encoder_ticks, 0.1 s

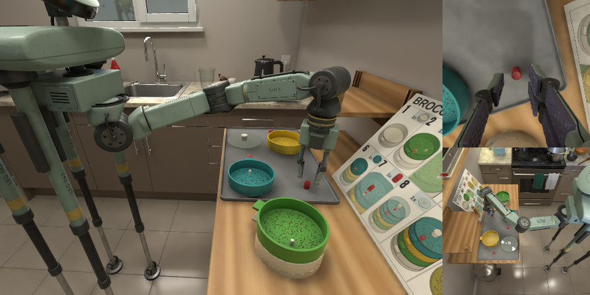R joints -31 103 79 68 -98 -105 66, 836 -36 56, 0 0 -100, 97 -26 0, 34. Torso joints 618. Base. Camera 694 -577 414, -17 86 -48, 98 19 -1
1690,3214,2946,2821,937,858,2802,34,618,0,0,2048

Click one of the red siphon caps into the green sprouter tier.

1684,3198,2950,2837,948,870,2795,34,618,0,0,2048
